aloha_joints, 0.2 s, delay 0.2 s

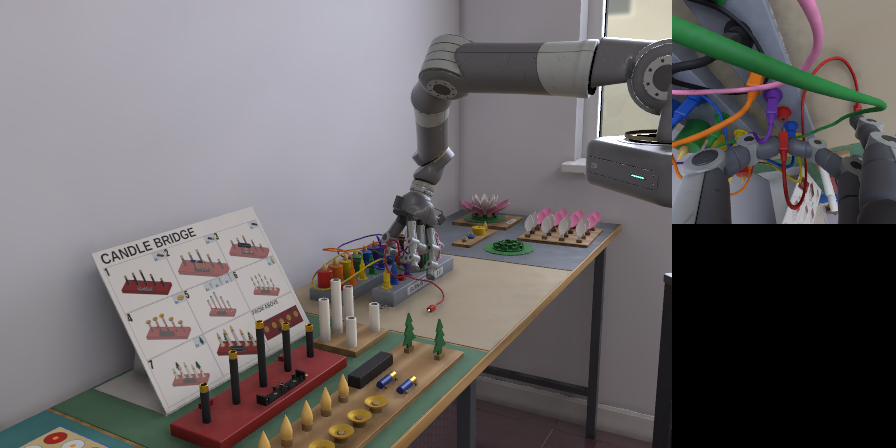R joints 38 83 -52 79 -62 -89 -21, 384 -530 83, 39 20 -90, -36 93 5, 5, tips 0 -16 157, 30 94 176, 0 12 159, -30 105 172. Torso joints 918. Base. Camera 801 1037 570, -16 -96 -23, -98 18 -4
[0.662, 1.444, -0.907, 1.377, -1.088, -1.560, -0.370, 0.03, 0.000, -0.016, 0.157, 0.030, 0.094, 0.176, 0.000, 0.012, 0.159, -0.030, 0.105, 0.172, 0.918, 0.000, 0.000, 0.000]

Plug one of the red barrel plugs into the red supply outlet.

[0.680, 1.458, -0.895, 1.363, -1.083, -1.563, -0.378, 0.00, 0.000, 0.004, 0.144, 0.030, 0.095, 0.176, 0.000, -0.018, 0.137, -0.030, 0.108, 0.170, 0.918, 0.000, 0.000, 0.000]
